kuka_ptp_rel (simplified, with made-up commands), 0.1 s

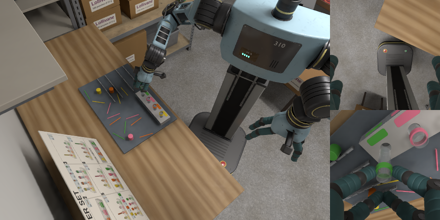R joints -46 42 30 140 -149 93 164, 287 -434 99, 17 -30 -94, 87 50 0, 16, tips 19 -17 130, 19 15 131, -19 3 129, -19 -9 130. L joints 102 37 -76 101 -76 109 -22, 434 126 371, 0 0 -100, 0 -100 0, 112, tips 19 66 131, 19 -66 131, -19 -66 131, -19 66 131. Torso joints 783. Base. Camera 830 -38 965, -48 -22 -85, -48 88 4

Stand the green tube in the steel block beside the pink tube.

R: PTP_REL {A1 0.56, A2 0.56, A3 -0.88, A4 -0.42, A5 -0.24, A6 0.37, A7 0.40}
R: GRIP(0.9)
